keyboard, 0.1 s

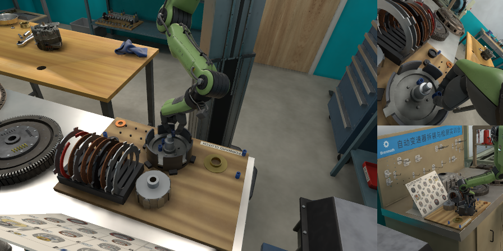R -12 520 560, 4 100 7, -95 2 31, 1, tips 16 35 124, 16 60 126, 6 44 67, -10 42 59. Base. Camera 617, 5 66 75, 100 -7 0

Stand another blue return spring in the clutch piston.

> f1 x1 middle 0 0 -1 ring 0 0 -1
